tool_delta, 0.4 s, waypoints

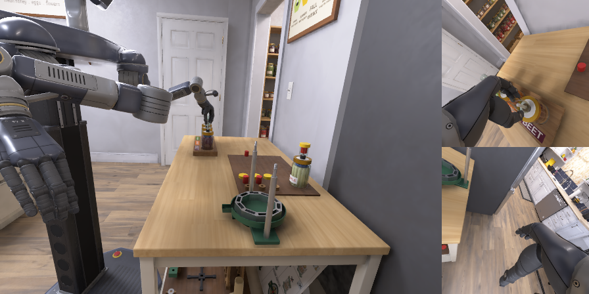R -280 197 315, 0 100 0, 87 0 -49, 96, tips 15 -12 123, 21 106 124, 4 106 125, -13 107 122, -28 104 102. L -65 207 1234, 0 100 0, -44 0 -90, 26, tips 15 -25 124, 23 -66 125, 6 -66 125, -10 -43 56, -22 -42 51. Base. Camera 406, 1 28 96, 100 -5 0

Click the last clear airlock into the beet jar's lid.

R499500500t500500500 L500500510500500500485t503474491i498513496m500511496r500500500l501500501 B500500500
